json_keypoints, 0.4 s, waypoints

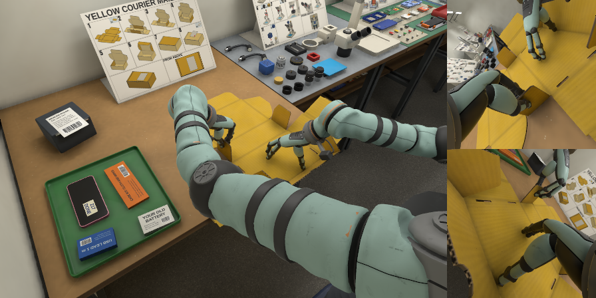R 476 -11 14, -2 1 -100, 86 50 -1, 81, tips 13 -11 103, 18 90 104, 3 92 104. L 603 116 52, 0 0 -100, -5 100 0, 0, tips 13 -33 104, 18 -42 105, 6 -43 104. Base. Camera 117 458 647, 57 -40 -72, -57 -82 0
{"right": {"points": [478.3, -11.9, 134.3, 432.8, -35.9, 14.8, 519.7, 14.7, 13.8], "thumb": [12.8, -10.6, 103.2], "index": [18.3, 89.6, 104.0], "middle": [3.2, 92.4, 104.4]}, "left": {"points": [603.0, 116.0, 171.6, 602.6, 125.5, 51.5, 603.6, 105.6, 51.6], "thumb": [13.3, -33.0, 103.5], "index": [17.8, -42.0, 105.4], "middle": [5.7, -42.6, 104.1]}, "base": [0.0, 0.0, 0.000]}

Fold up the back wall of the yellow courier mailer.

{"right": {"points": [491.2, -12.3, 134.6, 442.6, -39.5, 17.0, 527.7, 13.5, 12.4], "thumb": [12.9, -10.7, 103.5], "index": [18.0, 89.1, 104.4], "middle": [3.3, 85.1, 107.8]}, "left": {"points": [604.0, 116.0, 170.7, 603.4, 125.8, 50.7, 604.4, 105.9, 50.8], "thumb": [18.2, -67.5, 80.1], "index": [14.5, -14.8, 88.3], "middle": [3.9, -31.6, 97.8]}, "base": [0.1, 0.0, 0.000]}
